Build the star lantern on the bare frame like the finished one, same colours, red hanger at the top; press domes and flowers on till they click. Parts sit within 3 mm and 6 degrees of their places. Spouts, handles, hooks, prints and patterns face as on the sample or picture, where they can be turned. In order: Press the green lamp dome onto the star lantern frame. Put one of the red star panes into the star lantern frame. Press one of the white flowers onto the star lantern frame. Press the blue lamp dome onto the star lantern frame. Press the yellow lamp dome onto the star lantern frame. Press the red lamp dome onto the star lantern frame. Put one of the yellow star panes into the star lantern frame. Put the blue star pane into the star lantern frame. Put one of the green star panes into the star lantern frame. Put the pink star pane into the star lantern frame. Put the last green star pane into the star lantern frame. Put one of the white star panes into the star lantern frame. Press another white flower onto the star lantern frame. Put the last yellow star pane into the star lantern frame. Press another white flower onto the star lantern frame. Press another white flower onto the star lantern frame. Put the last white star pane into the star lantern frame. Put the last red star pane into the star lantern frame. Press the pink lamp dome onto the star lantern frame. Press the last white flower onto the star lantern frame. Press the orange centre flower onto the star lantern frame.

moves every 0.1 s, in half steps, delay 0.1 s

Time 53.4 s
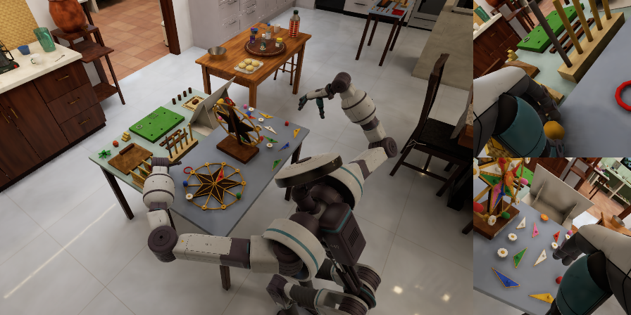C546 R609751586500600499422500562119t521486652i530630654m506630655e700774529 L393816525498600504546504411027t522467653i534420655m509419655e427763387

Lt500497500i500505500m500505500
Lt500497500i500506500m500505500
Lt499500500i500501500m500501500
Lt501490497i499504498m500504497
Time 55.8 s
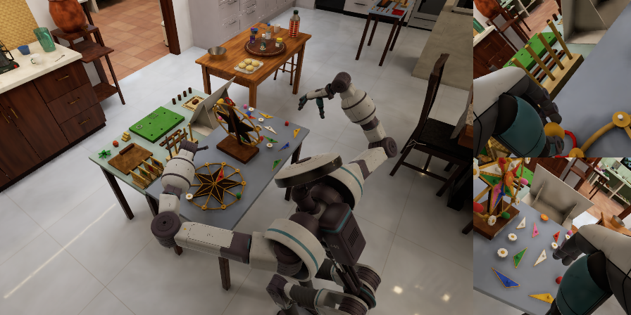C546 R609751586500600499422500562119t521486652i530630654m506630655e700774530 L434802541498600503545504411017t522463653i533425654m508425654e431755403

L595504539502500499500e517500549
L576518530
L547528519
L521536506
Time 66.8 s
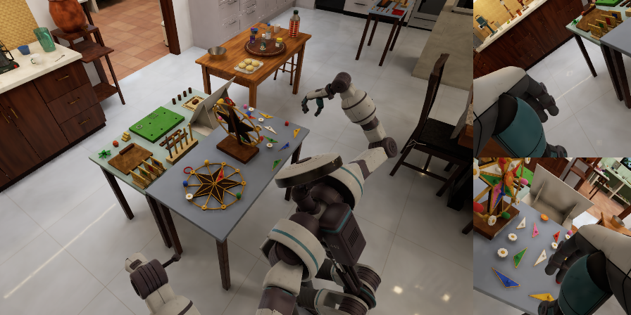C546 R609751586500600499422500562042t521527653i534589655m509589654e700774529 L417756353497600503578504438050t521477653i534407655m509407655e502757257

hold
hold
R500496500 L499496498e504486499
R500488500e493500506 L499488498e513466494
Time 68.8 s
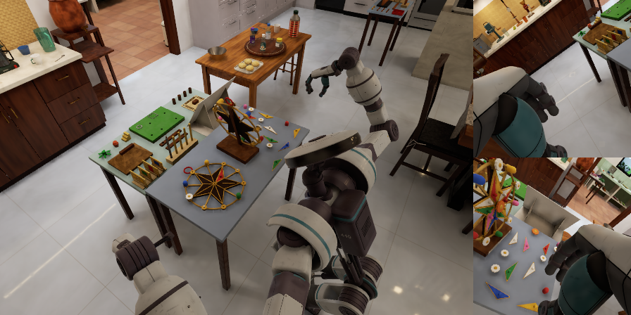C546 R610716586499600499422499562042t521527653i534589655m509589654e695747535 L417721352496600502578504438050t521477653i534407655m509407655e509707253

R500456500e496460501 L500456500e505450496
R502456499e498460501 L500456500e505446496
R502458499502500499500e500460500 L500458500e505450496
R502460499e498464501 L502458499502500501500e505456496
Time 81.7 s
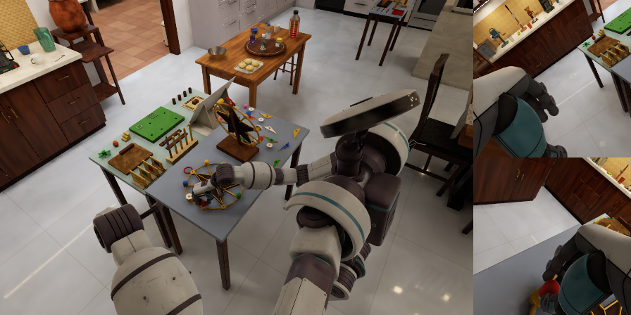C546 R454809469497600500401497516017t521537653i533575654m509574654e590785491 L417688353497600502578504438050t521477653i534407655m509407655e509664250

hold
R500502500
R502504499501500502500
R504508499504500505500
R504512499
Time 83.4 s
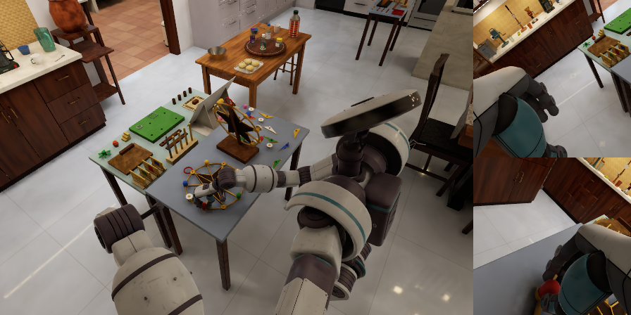C546 R455815469494600502401493516017t522537652i533575654m509574654e593786490 L417688353497600502578504438050t521477653i534407655m509407655e509664250

R501528502
R499532502
R499536502
R499502502 L494502502
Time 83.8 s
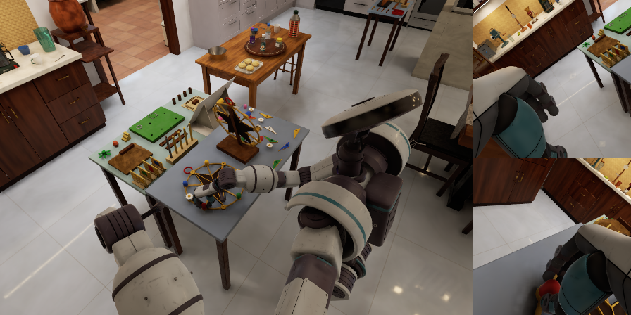C546 R455815469493600502402493516017t522537652i533575654m509574654e593786490 L418688353497600502578504438050t521477653i534407655m509407655e509664250

hold
R499504502500500500500
L500496500
hold
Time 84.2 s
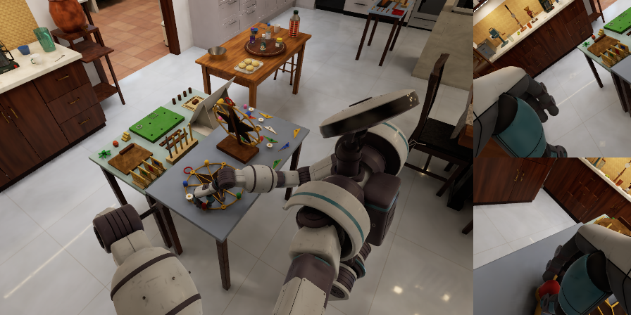C546 R455815469494600501401494516017t522536653i533575654m509574654e593787490 L417689353497600502578504438050t521477653i534407655m509407655e509664250

R499504502
Rt501515496i499493498m499493497
R501504502t500501500i500499500m500499500
Rt500499500i500501500m500501500
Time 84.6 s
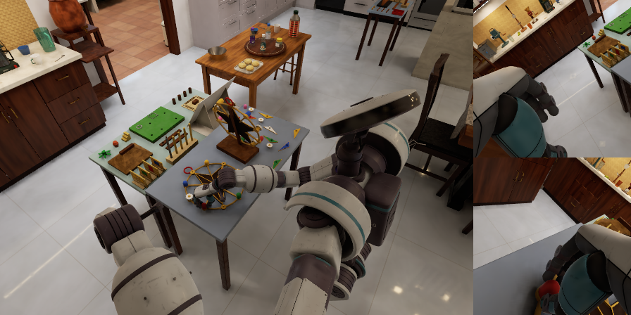C546 R455815469494600502401494516018t522536653i534575654m509574654e593787490 L417688353497600502578504438050t521477653i534407655m509407655e509664250

hold
Ri500501500m500501500
Rt500500499m500501500
Rt500496500i499504500m500505500
Rt500492500i499510499m500512499
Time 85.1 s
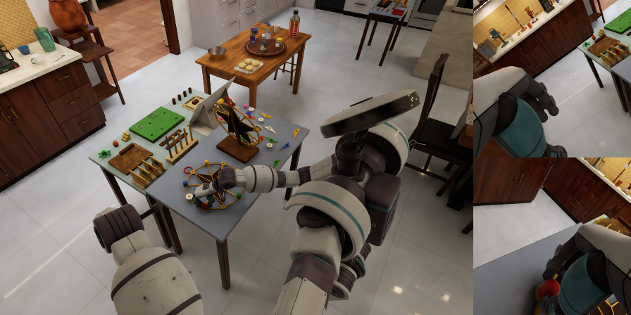C546 R455815469494600502402493516022t522534652i534578655m509576654e593787490 L417688353497600502578504438050t521477653i534407655m509407655e509664250

Ri500510500m500510500
Rt500498500i500505500m500505500
R502494499t500502501
R505482496i500499500
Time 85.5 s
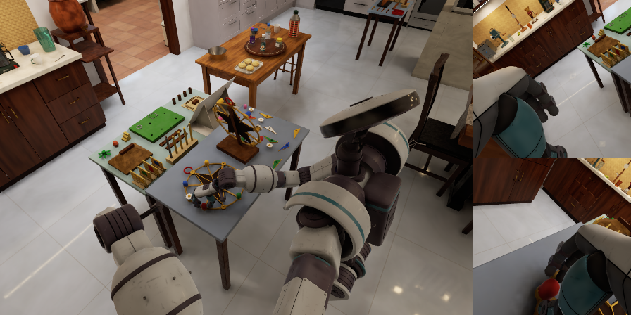C546 R455815469494600502402494516039t522527653i533587654m509586654e594787490 L417688353497600502578504438050t521477653i534407655m509407655e509664250

R515468502t500503500i501498500m500498500
R535458513501498504500t499506500i501496500m500496500
R558456527502496508500i500496500m500496500
R583464540501496512500t500504500i500496500m500496500
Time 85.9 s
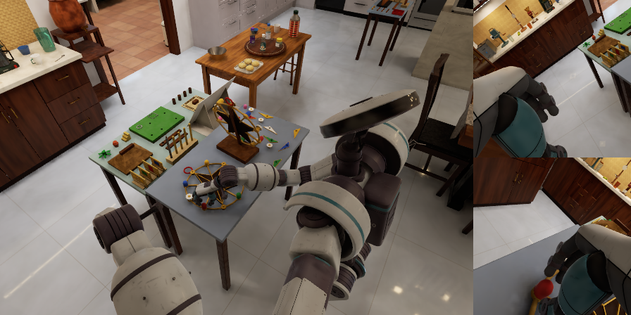C546 R459808471492600502402492515030t521533653i534584654m509584654e599786494 L417689353497600502578504438050t521477653i534407655m509407655e509664250

R596470551501496512500t501505499i499498500
R603480553501496512500t500500499m500500501e627486550
R602484555501494512500t500503500i500499500m500499500
R602490555501494510500t501512497i500494498m500494497
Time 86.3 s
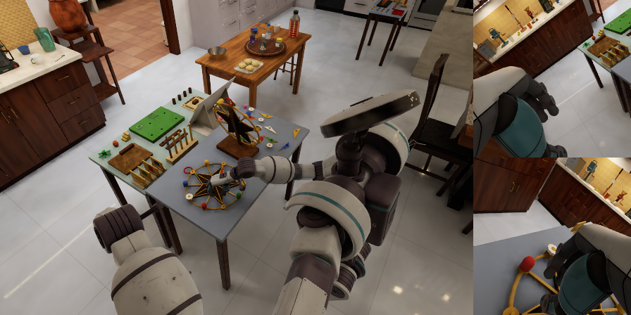C546 R478802481482598503402482512024t522536653i533581654m509581655e624784503 L417688353497600503578504438050t521477653i534407655m509407655e509664250

R602494557500494508500t500498500i501500500m500499499
R601494558498492509500t499496501i500501501m500501501
R599496560500492508500t499493502
R597498561500492506500
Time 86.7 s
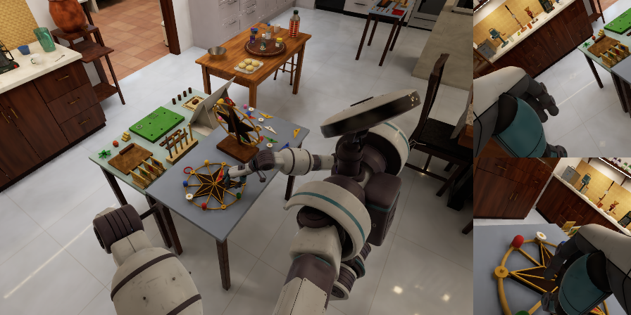C546 R498800493475597502403475507022t521537653i534580655m509580654e651774512 L417689353497600503578504438050t521477653i534407655m509407655e509664250

R595500561499490504500
R595502566499490502500
R593504566500488500500
R589506570499488496500
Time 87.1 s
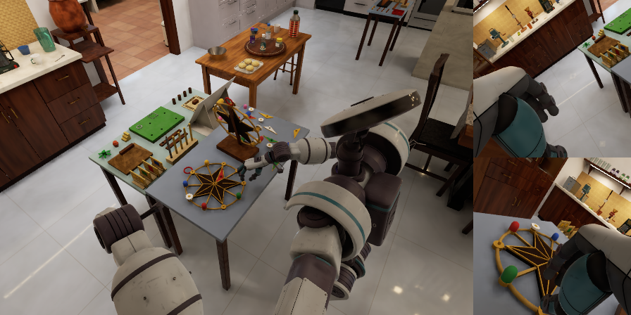C546 R518800506472596501404472501024t521535653i533580655m509580654e674754523 L417688353497600503578504438050t521477653i534407655m509407655e509664250

R588508572498488494500
R586510573498486492500
R583510576500486492500
R580508581499486490500
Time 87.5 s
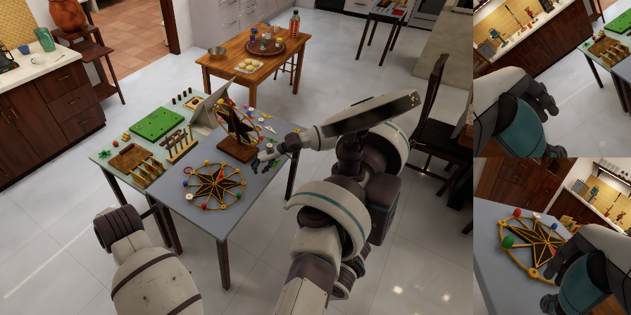C546 R536801521475597498403475492024t521535653i533580655m509580654e686726534 L417688353497600502578504438050t521477653i534407655m509407655e509664250

R579508583501488489500
R576506586501488489500
R573506585499488490500
R572504587499490490500
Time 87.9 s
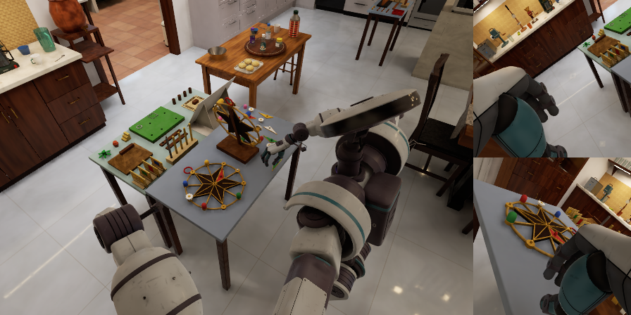C546 R552802538482598498403482483024t521535653i533580655m509580654e691707538 L417689353497600502578504438050t521477653i534407655m509407655e509664250

R570502588501492489500
R566500591502494491500
R563498594500494494500
R564500596500494494500
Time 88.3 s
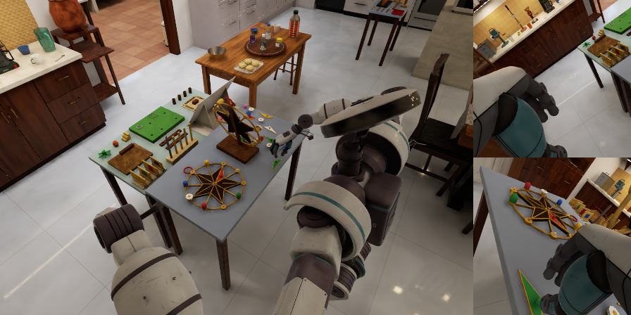C546 R567803556488599497403487478024t521535653i533580655m509580654e693699538 L417688353497600502578504438050t521477653i534407655m509407655e509664250

R560498597501494496500
R558500598503496495500
R557500600503496495500
R555502601502496493500
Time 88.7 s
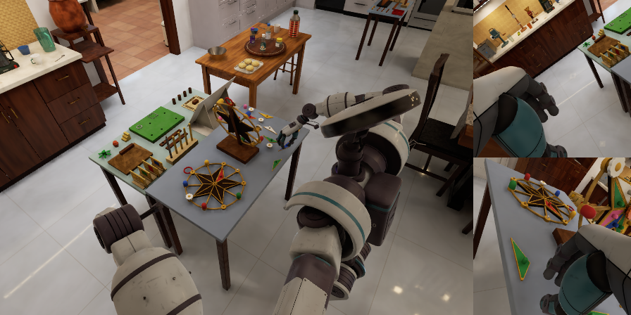C546 R579802577491600497404490474024t521535653i533580655m509580654e693699538 L417689353497600502578504438050t521477653i534407655m509407655e509664250

R553506601501496496500
R552508604501494496500
R552510604501494496500e469554507
R550512604503494495500e458556512
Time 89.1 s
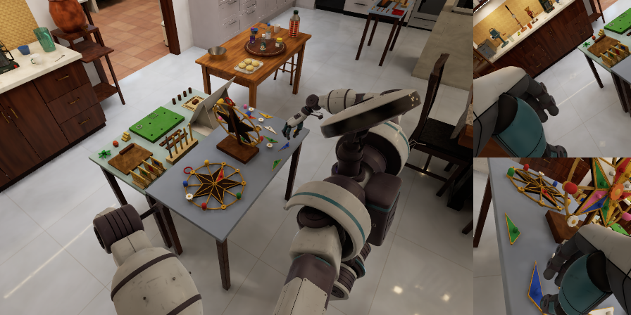C546 R590803598493600497405492470024t521535653i533580655m509580654e689709538 L417689353497600502578504438050t521477653i534407655m509407655e509664250

R548514605503494495500e448558513
R545518603503494495500
R538518593503496495500
R529520571503496495500
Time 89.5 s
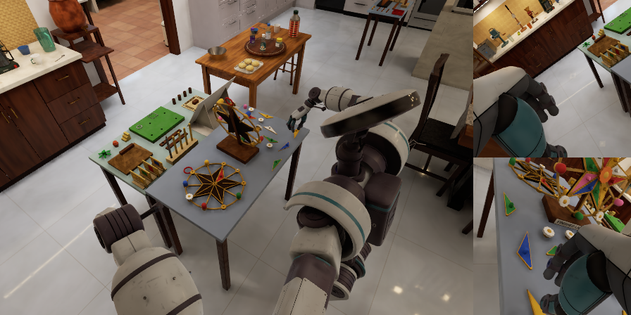C546 R600806619494600497406494466024t521535653i533580655m509580654e676721542 L417688353497600502578504438050t521477653i534407655m509407655e509664250

R517518545
hold
R501502504
hold
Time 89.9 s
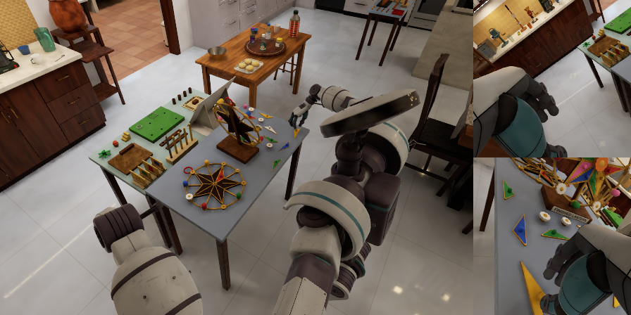C546 R603809626495600498407495465024t521535653i533580655m509580654e670724543 L417689353497600502578504438050t521477653i534407655m509407655e509664250

R500500500501500498500
hold
hold
hold
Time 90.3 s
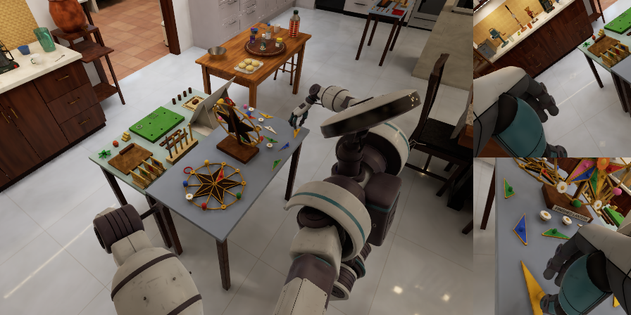C546 R603809626497600498406496465024t521535653i533580655m509580654e670724543 L417689353497600502578504438050t521477653i534407655m509407655e509664250

R500514500
R499528498
R499538498
R498534501
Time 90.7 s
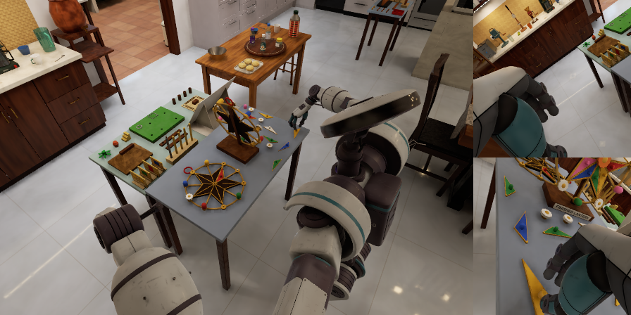C546 R603812626497600498407496465024t521535653i533580655m509580654e668727543 L417689353497600502578504438050t521477653i534407655m509407655e509664250

R501526502
R500518500
R500510500
hold
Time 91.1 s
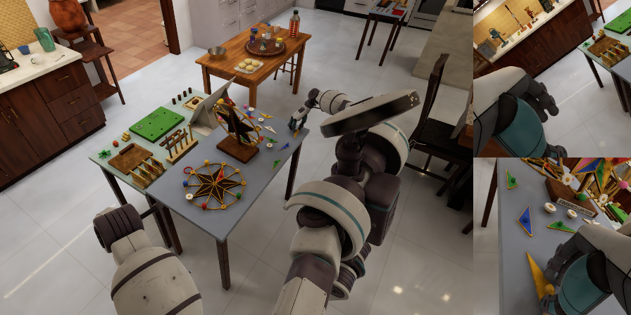C546 R603817626497600498406496465024t521535653i533580655m509580654e666729543 L417688353497600502578504438050t521477653i534407655m509407655e509664250

Rt500505500i500496500m500497500
Rt500506500i500494500m500495500
Rt500506500i500494500m500495500
Rt500506500i500494500m500495500
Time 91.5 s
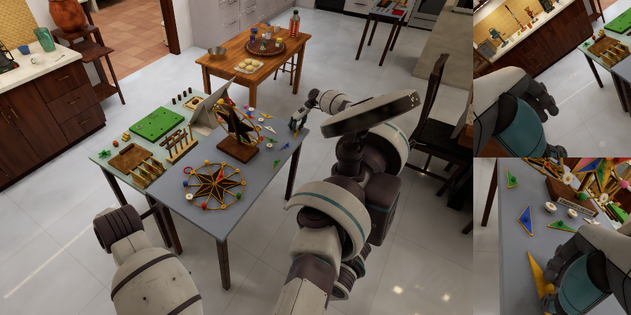C546 R604817626497600499406497465017t521539654i533576655m509576655e666729543 L417689353497600502578504438050t521477653i534407655m509407655e509664250

Rt500506500i500494500m500495500
Rt500506500i500494500m500495500
Rt500507499i500498499m500495500
Rt500507499m500495500
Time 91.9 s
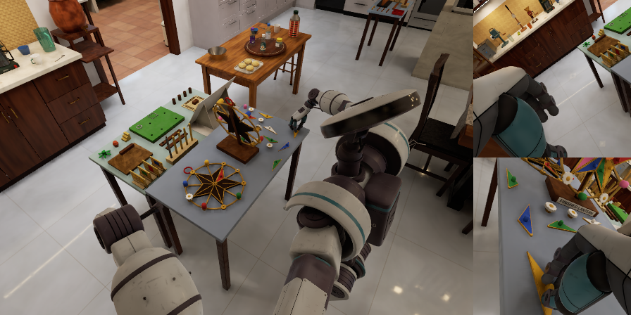C546 R603817626497600499406497465005t521544654i534570656m509570655e666729543 L417689353497600502578504438050t521477653i534407655m509407655e509664250

Rt500502499i500498499m500498500
Rt500506498i499495499m500499499
Rt501509497i499492498m500498498
Rt501512496m500496497
hold
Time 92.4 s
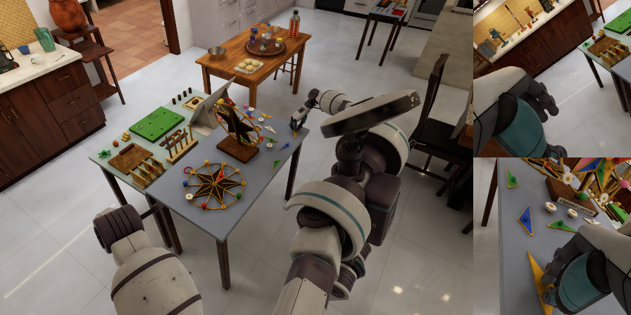C546 R603817626497600498406497465001t521546653i534568655m509568654e666729543 L417689353497600502578504438050t521477653i534407655m509407655e509664250

Ri498494498
hold
hold
R499488498
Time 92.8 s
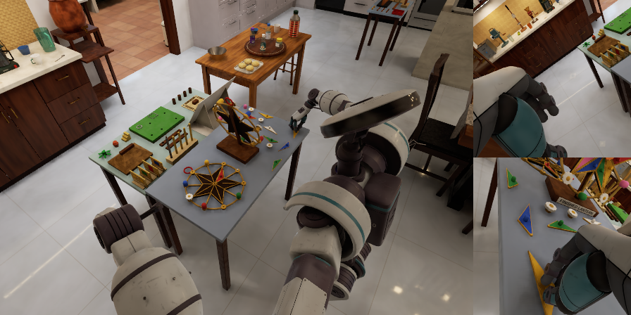C546 R603817626497600498406497465000t521547653i534568655m509568654e665729543 L417689353497600502578504438050t521477653i534407655m509407655e509664250

R496472493500502500500
R489448476500506500500t501509498i499495498m500497499e557458494
R480436452500510500500t501507498m500498499e580436489
R469432430501514498500
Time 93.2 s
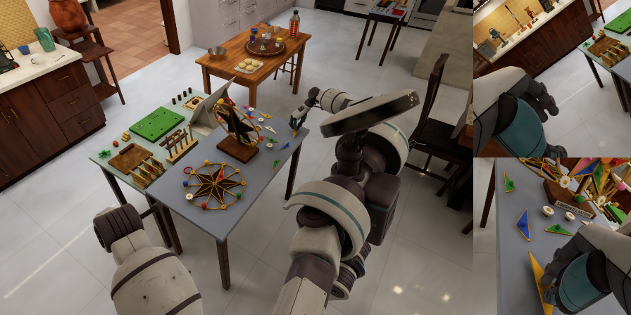C546 R602810623497600499406497467000t521547653i534568655m509568654e676721542 L417689353497600502578504438050t521477653i534407655m509407655e509664250

R459438412501518498500t501509498
R455450403499520498500t501510497i498494498m499497499
R453458397498520499500m499496498
R452468395498518501500
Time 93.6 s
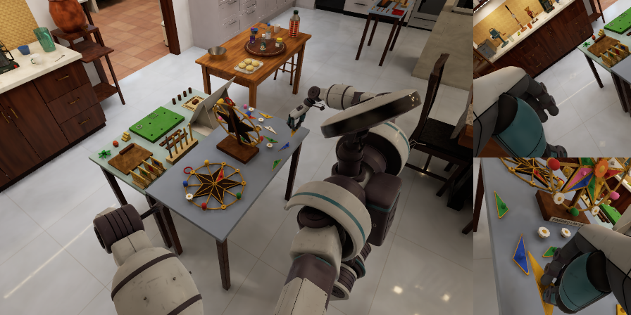C546 R594799606500600500402500480000t521548653i534569655m509568654e691702539 L417688353497600502578504438050t521477653i534407655m509407655e509664250

R452476393498518501500
R454486393500516500500
R453494391500516500500
R451502391498514501500
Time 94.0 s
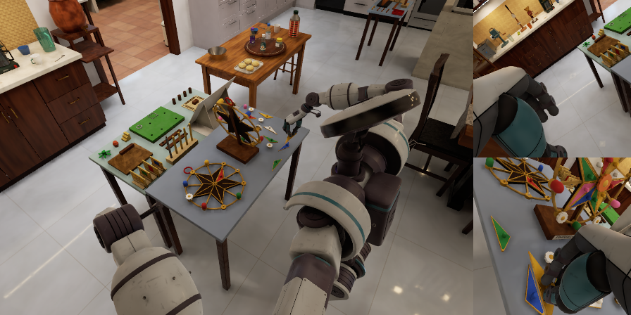C546 R585794585502600501400502492000t521548653i534569655m508568653e695686538 L417689353497600502578504438050t521477653i534407655m509407655e509664250

R450510394498512501500
R448516396498512501500
R447520399500514500500
R444522402499514502500
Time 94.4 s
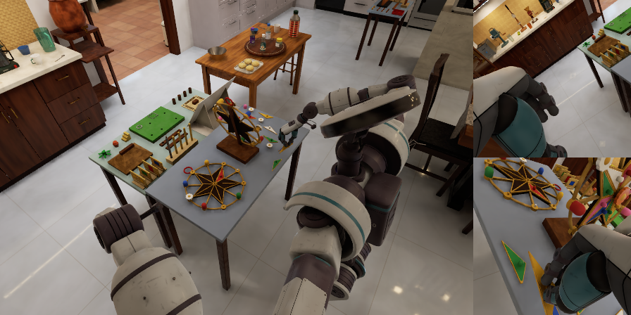C546 R574796563502600500400502501000t521548653i534569655m508568653e695689538 L417689353497600502578504438050t521477653i534407655m509407655e509664250

R439524406499516502500
R430520412501518502500
R422518419501522502500e473616493
R412512428501526504500e464630490
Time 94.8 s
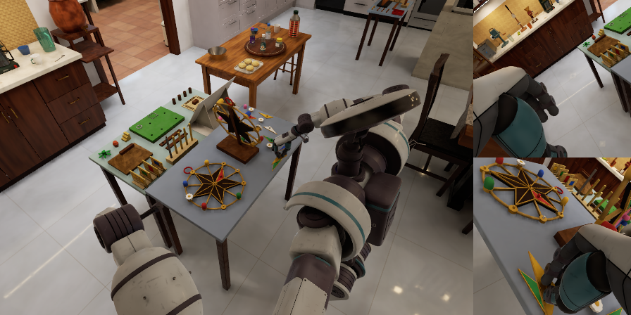C546 R561801544502600500401502513000t521548653i534569655m508568653e692707537 L417688353497600502578504438050t521477653i534407655m509407655e509664250

R404508437501530504500e449646482
R401504446501532504500
R395498454503534503500
R394502460502536501500
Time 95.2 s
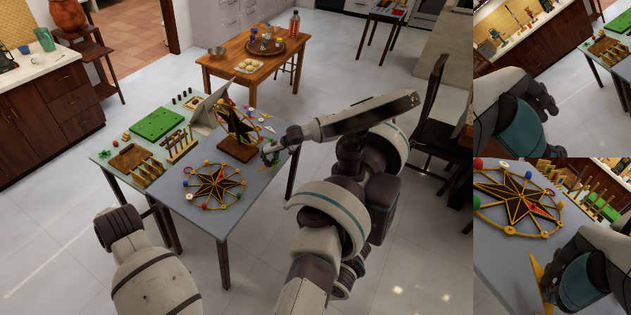C546 R542802531499600500406499534000t521548653i534569655m508568653e678738532 L417688353497600502578504438050t521477653i534407655m509407655e509664250

R390500466502538501500
R386498475502538501500
R386500480502538501500
R384500482502538501500e355588460
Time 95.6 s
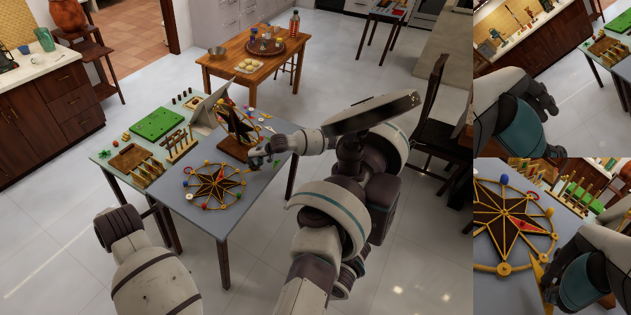C546 R519802524498600501418498557000t521548653i534569655m508568653e652764524 L417688353497600502578504438050t521477653i534407655m509407655e509664250

R385502484502538501500
R384500488502538501500
R385502490502538499500
R385506492502538499500
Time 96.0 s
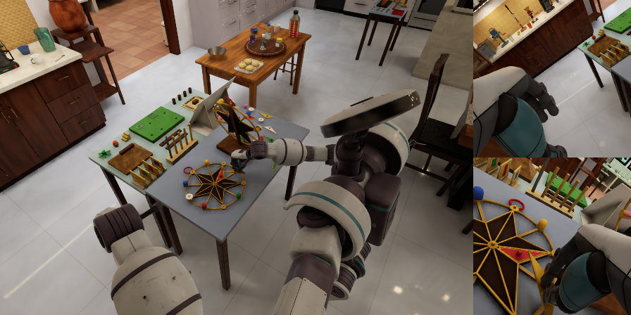C546 R495802521497600502436497577000t521548653i534569655m508568653e622776514 L417688353497600502578504438050t521477653i534407655m509407655e509664250

R384510495502536499500e353516454
R384514497502536499500e357504453
R389518497502536499500e364494450
R406524499502530499500
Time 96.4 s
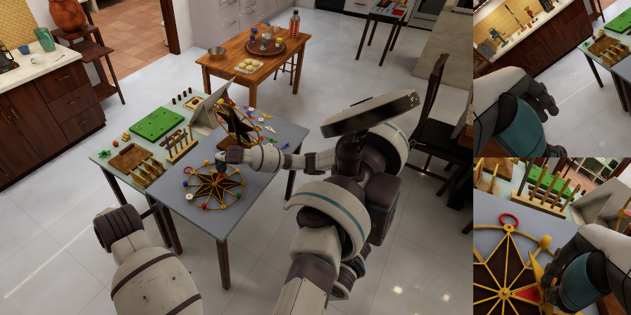C546 R472804519498600502459497591000t521548653i534569655m508568653e593778504 L417689353497600502578504438050t521477653i534407655m509407655e509664250

R429530500502522499500
R461536503502512499500
R486534502
R501522504
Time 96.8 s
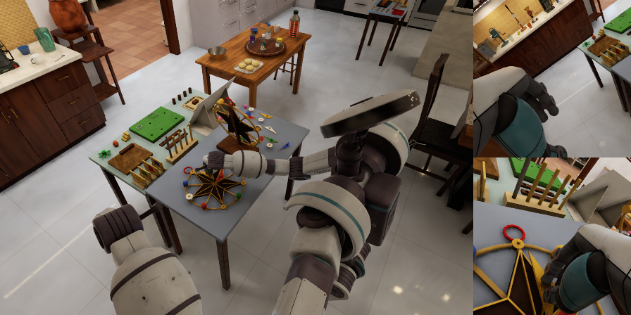C546 R459809519499600503472497596000t521548653i534569655m508568653e581777498 L417689353497600502578504438050t521477653i534407655m509407655e509664250

R502510501t501506498i499495498m500498499
hold
R500502500500500500500
Ri499495499
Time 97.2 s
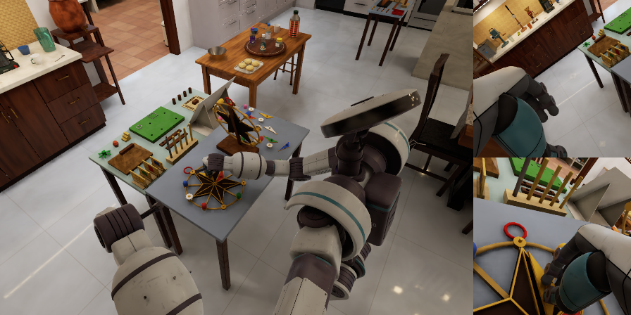C546 R459811519499600504472496596000t521548653i534568655m508568653e582778497 L417688353497600502578504438050t521477653i534407655m509407655e509664250

hold
R501502502497502497500
R499506502493502492500
R496508501493502492500
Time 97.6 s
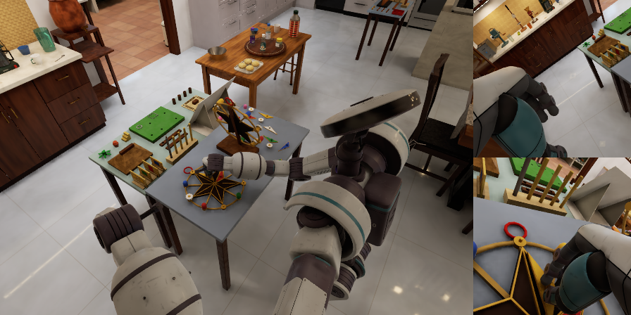C546 R459812519501600502473498596000t521548653i534568655m508568653e580777497 L417688353497600502578504438050t521477653i534407655m509407655e509664250

R494510502496500495500
R494508502
R493504504
R491502505
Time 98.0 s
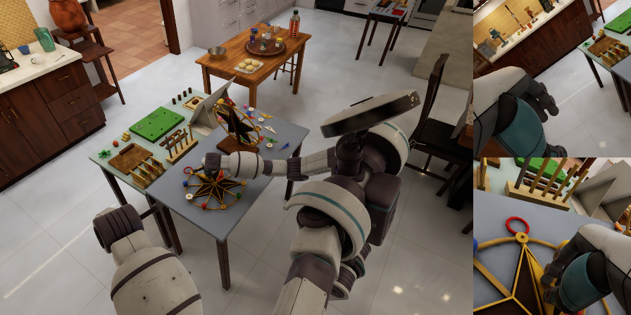C546 R458813520504600500473501596000t521548653i534568655m508568653e578776497 L417689353497600502578504438050t521477653i534407655m509407655e509664250

R491502505
R494504502501500502500
R502508499504500505500
R508510498504500507500
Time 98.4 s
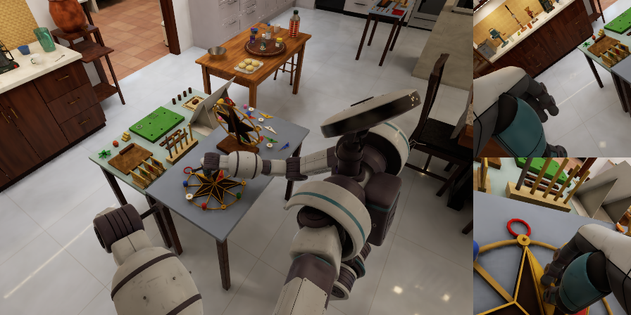C546 R457814520503600500473501596000t521548653i534568655m508568653e578776496 L417689353497600502578504438050t521477653i534407655m509407655e509664250

R510510497504500505500
R505506496503500503500
Rt501508498
R498500501t501509497i498495498m500497499
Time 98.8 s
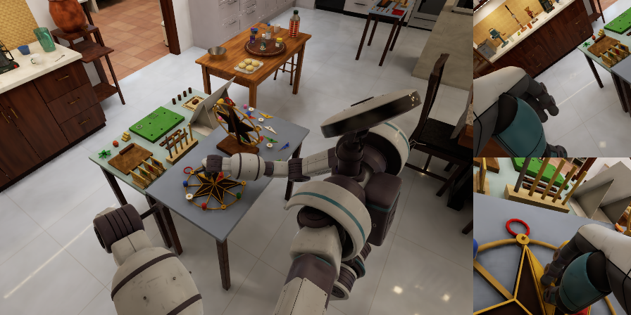C546 R458815520499600503473497596000t521548653i534568655m508568654e581778496 L417688353497600502578504438050t521477653i534407655m509407655e509664250

R499500502499500498500i498494498
Rm500496499
hold
hold
